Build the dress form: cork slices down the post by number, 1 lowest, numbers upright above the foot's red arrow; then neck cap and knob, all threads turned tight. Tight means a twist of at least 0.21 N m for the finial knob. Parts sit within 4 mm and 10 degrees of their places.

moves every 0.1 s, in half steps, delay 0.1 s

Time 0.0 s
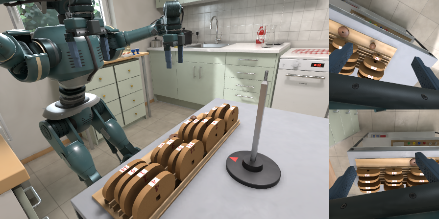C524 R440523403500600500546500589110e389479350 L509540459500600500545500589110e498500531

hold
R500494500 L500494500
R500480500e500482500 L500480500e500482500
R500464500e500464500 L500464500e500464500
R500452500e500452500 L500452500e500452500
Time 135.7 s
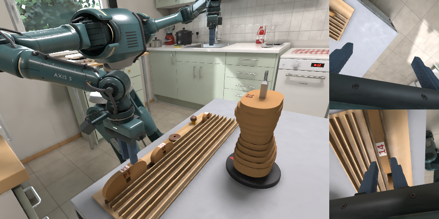C524 R469584353500600500423500563024e398505363 L559525503500600500527500596110e534486572

R502516501
R500534503
R499540502
R500534500
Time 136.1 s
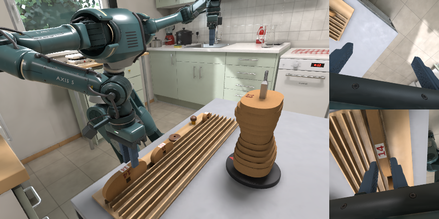C524 R469590354500600500423500563024e400505363 L559525503500600500527500596110e534486572

R500520500
R500508500
hold
R500500500500502500476
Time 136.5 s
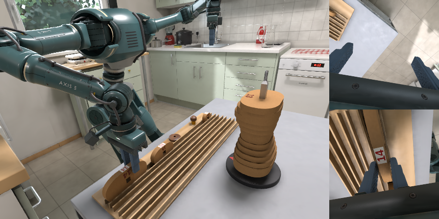C524 R469592354500600500422500563024e402504362 L559525503500600500527500596110e534486572

hold
R500500500500500500500
hold
hold
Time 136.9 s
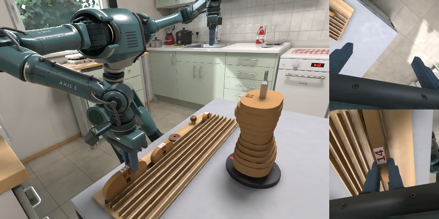C524 R469592354500600500423500563015e402504362 L559525503500600500527500596110e534486572

hold
R500476500e487508508
R503450500498500499500
R519430502495500494500
R538424506488500486500
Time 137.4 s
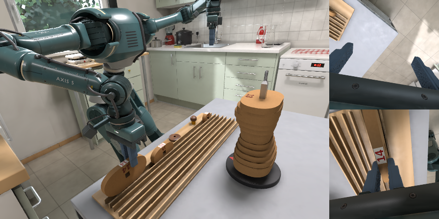C524 R470583354502600498423503564015e398506364 L559525503500600500527500596110e534486572

R558426509481500478500
R573432510478500473500
R580436510476498469500
R580436510474498468500
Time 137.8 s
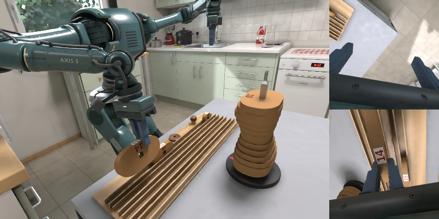C524 R484569356520597483425526561015e399505363 L559525503500600500527500596110e534486572

R582434511474500468500
R580432510474500468500
R579432512476500469500
R579432512476498469500
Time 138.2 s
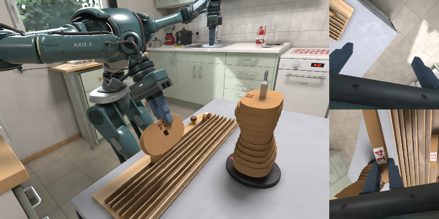C524 R501555358540585467434552554015e405504361 L559525503500600500527500596110e534486572

R579432512474498468500
R579432512474500468500
R579430512476500469500
R578430513476500469500
